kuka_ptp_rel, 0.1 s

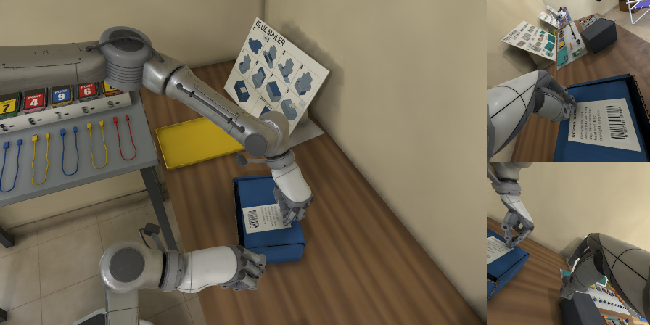R joints 12 25 -53 128 -43 -101 71, 508 -181 182, 46 -20 -87, 79 -36 50, 14, tips 16 29 123, 18 73 123, 7 47 80, -11 43 71. L joints 78 23 -88 67 110 -39 -38, 693 -65 94, 0 1 -100, -9 100 1, 0, tips 19 -52 131, 26 -58 136, 5 -41 128, -11 -47 60. Torso joints 787. Base. Camera 372 -407 795, 34 59 -74, 86 -50 -1

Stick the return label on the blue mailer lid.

R: PTP_REL {A1 -0.11, A2 0.01, A3 0.14, A4 0.10, A5 0.01, A6 0.08, A7 -0.11}
L: PTP_REL {A1 0.21, A2 1.14, A3 -0.93, A4 2.43, A5 -0.85, A6 1.15, A7 1.64}
